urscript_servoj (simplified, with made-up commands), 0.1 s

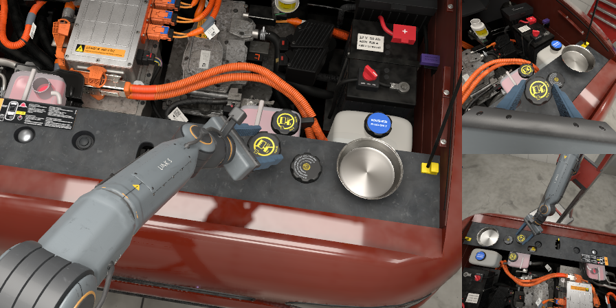R joints -29 35 101 -71 21 -86, 737 278 101, 66 -3 -75, -5 -100 0, 72. Torso joints 665. Camera 405 -63 1201, 22 31 -93, 81 -59 -1
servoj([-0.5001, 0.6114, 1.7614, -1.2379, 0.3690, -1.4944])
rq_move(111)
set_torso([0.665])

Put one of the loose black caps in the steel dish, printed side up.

servoj([-0.4284, 0.6569, 1.6750, -1.1492, 0.3903, -1.5885])
rq_move(131)
